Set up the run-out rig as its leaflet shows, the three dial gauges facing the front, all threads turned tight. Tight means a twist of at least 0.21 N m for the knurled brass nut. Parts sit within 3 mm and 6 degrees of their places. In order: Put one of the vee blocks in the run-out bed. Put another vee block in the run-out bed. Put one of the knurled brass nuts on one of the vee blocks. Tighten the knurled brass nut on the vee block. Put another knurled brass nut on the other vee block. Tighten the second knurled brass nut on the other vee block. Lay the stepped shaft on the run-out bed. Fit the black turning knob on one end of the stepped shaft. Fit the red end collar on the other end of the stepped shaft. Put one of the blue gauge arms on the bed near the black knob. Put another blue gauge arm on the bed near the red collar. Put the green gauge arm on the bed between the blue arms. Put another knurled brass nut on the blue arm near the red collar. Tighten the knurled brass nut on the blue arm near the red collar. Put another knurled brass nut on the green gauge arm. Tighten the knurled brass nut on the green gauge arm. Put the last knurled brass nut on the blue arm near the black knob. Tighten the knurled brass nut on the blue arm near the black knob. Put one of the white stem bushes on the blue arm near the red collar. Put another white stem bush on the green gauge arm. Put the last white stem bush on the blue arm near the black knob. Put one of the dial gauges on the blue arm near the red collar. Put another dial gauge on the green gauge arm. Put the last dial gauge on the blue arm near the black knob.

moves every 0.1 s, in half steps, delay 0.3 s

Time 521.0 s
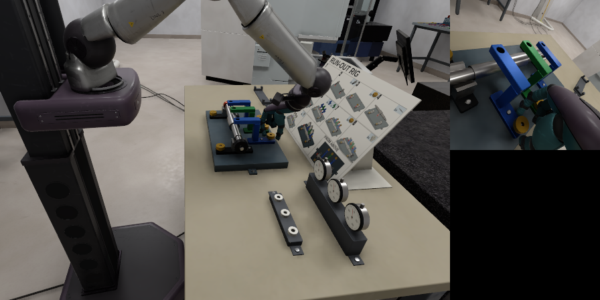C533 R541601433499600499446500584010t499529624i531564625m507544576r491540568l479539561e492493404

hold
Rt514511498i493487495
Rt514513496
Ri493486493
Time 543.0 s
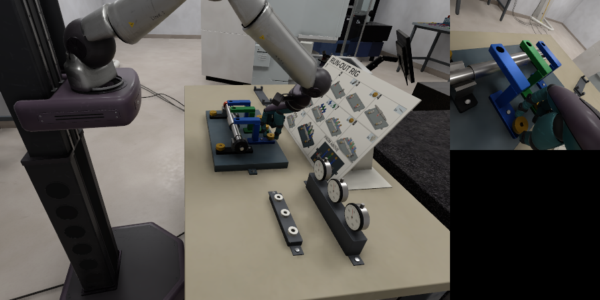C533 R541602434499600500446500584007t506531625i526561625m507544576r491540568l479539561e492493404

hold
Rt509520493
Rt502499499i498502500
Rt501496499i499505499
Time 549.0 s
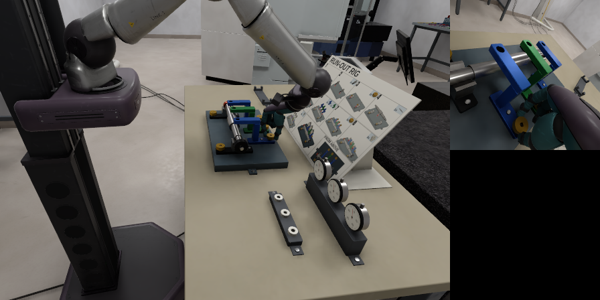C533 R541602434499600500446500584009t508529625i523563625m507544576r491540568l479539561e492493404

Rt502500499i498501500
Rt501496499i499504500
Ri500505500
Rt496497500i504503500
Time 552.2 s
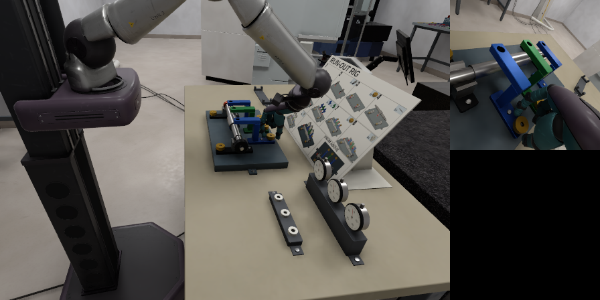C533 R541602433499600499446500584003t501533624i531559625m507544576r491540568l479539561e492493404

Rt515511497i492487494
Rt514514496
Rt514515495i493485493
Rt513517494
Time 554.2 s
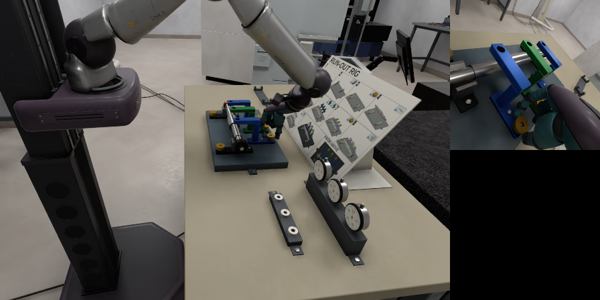C533 R541602433499600499446500584003t500534624i530560625m507544576r491540568l479539561e492493404

Rt515513496
Ri494486494
Rt515516494i494485493
Ri494484493
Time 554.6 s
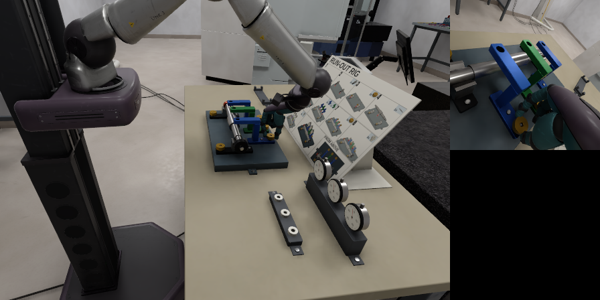C533 R541602434499600500446500584005t504532625i527561625m507544576r491540568l479539561e492493404

Rt513518494
Ri497483494
Rt504500500i497501500
Rt502497499i498504500
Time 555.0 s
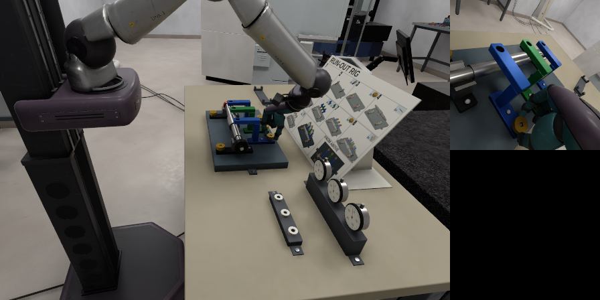C533 R541602434499600500446500584010t510529624i519564625m507544576r491540568l479539561e492493404

Rt500496499i500505500
Rt497497500i503503500
Rt492500500i509500500
Rt486504500i514496500
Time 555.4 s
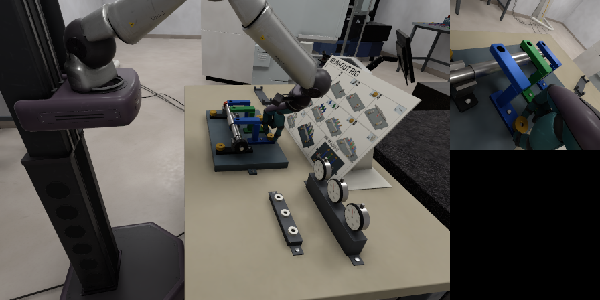C533 R541602433499600500446500584015t515526624i515567625m507544576r491540568l479539561e492493404

Rt486507500i514493500
Rt492509500i507492500
Rt502512499i498489498
Rt511516498i492484495
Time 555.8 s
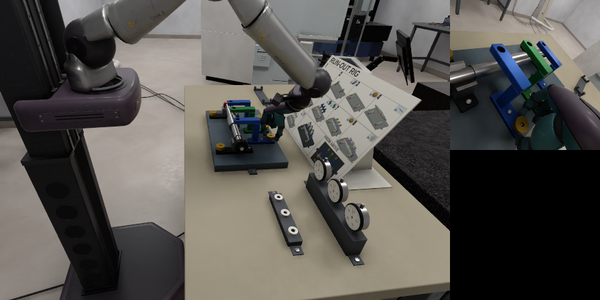C533 R541602433499600499446500584016t507525624i524568625m507544576r491540568l479539561e492493404

Rt513516497i491483494
Rt515511499i493487495
Rt515511498
Rt516511497i494487494
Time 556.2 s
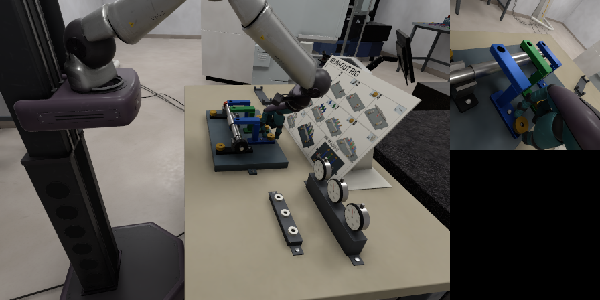C533 R541602433499600499446500584002t501535624i529560625m507544576r491540568l479539561e492493404

Rt515513496i493486494
Rt515514495i493485493
Rt514516494
Rt513518494i496483494
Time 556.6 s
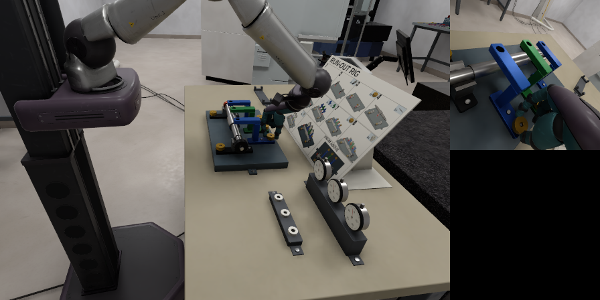C533 R541602434499600500446500584006t505532625i526562625m507544576r491540568l479539561e492493404

hold
R496500499
Rt503498500i499502500
Rt501495499i499505499
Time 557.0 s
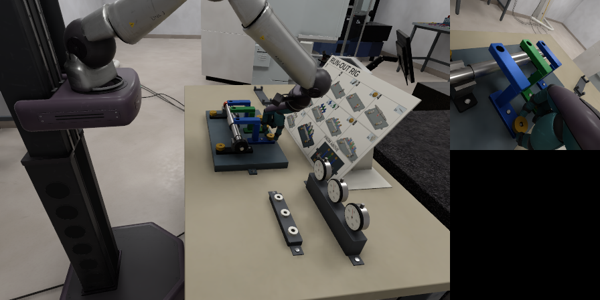C533 R541602434499600500446500584010t511529624i519564625m507544576r491540568l479539561e492493404

Rt499495499i501505499
Rt494498500i506502500
Rt487502500i512498500
Rt484507500i514494500
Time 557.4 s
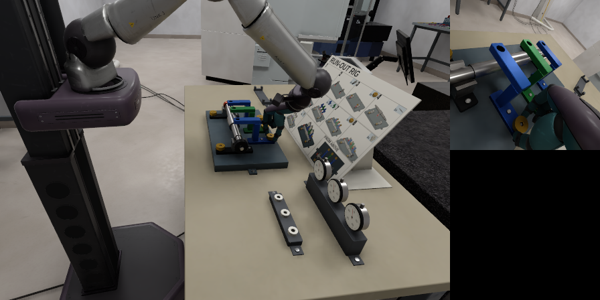C533 R541602433499600500446500584016t515525624i515568625m507544576r491540568l479539561e492493404

Rt489509500i511492500
Rt499511500i503490499
Rt509515499i495486497
Rt513517497i491483494
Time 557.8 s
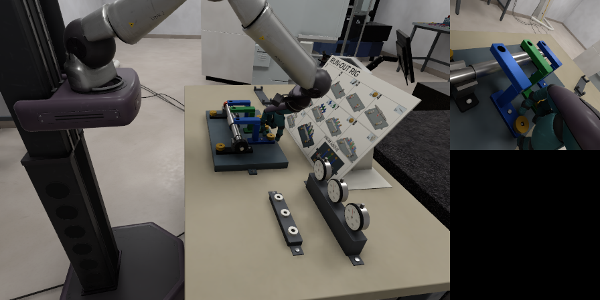C533 R541602433499600499446500584015t503526624i527567625m507544576r491540568l479539561e492493404

Rt515511498i492486495
hold
Rt515511498i492486495
Rt515512497i492486494
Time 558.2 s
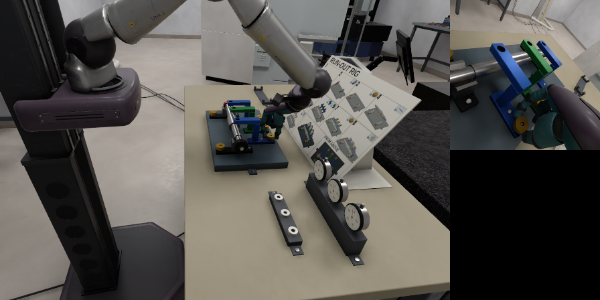C533 R541602433499600499446500584002t501535624i530559625m507544576r491540568l479539561e492493404

Rt515514495
Rt514516494i494484493
Rt513517494
Rt511519493i496483493
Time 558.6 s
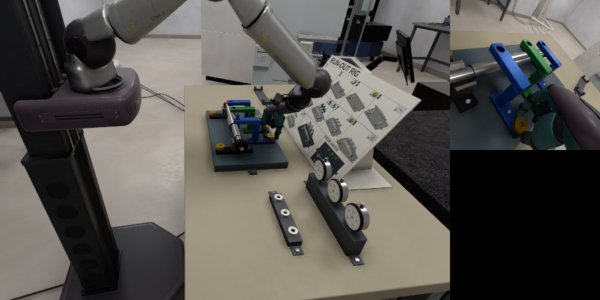C533 R541602434499600500446500584008t505531625i524562626m507544576r491540568l479539561e492493404

Rt510519494i499482494
Rt502499500i497501500
Rt500496500i499504500
Rt499495499i500505499
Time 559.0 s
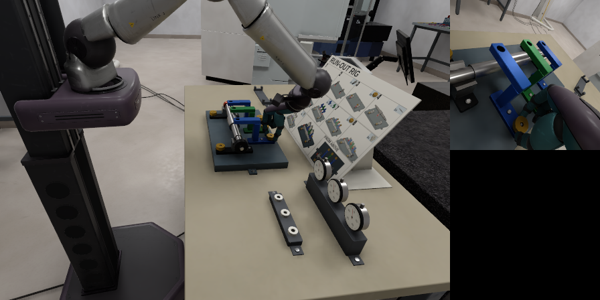C533 R541602433499600500446500584011t513528625i517564625m507544576r491540568l479539561e492493404

Rt496497499i504503499
Rt490501500i510500500
Rt485505500i514495500
Rt486508500i513493500
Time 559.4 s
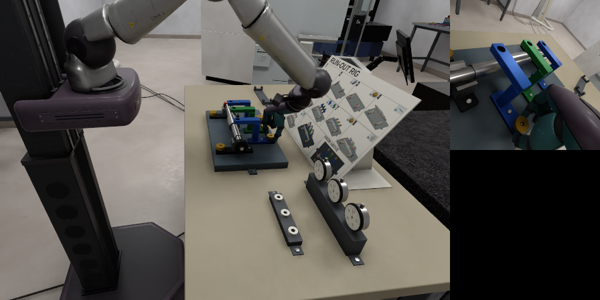C533 R541602433499600499446500584017t515524624i515569625m507544576r491540568l479539561e492493404

Rt494509500i506491500
Rt505513499i498488498
Rt512517498i492483495
Rt516511498i492486495
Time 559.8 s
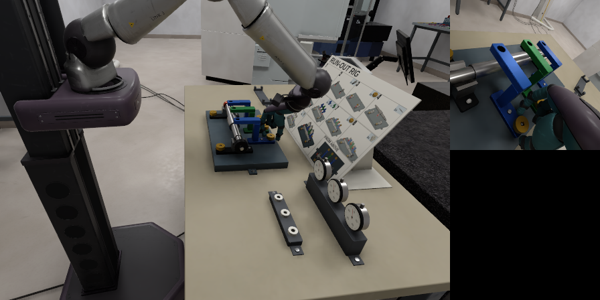C533 R541602433499600499446500584010t499529624i531564625m507544576r491540568l479539561e492493404

hold
Rt515511498i492487495
Rt514513497i493486494
Rt514514496i493486494
